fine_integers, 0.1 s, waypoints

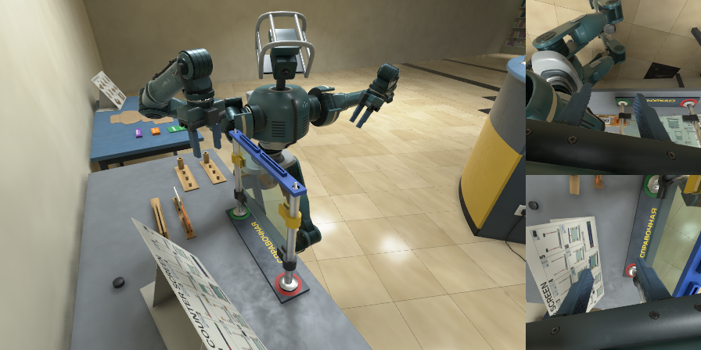R 364 -417 417, -1 3 -100, -36 93 3, 56. L 237 243 339, -16 -40 -90, 94 -35 -1, 56. Base. Camera 996 -573 721, -76 39 -52, 45 89 0
36447,-41695,41705,5808,-30803,-441,5642,23702,24262,33877,23374,16284,-5333,5618,0,0,0

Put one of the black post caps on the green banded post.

36036,-46884,40492,7679,-30407,-356,5642,23721,24263,33870,23279,16433,-5254,5618,-7,12,0
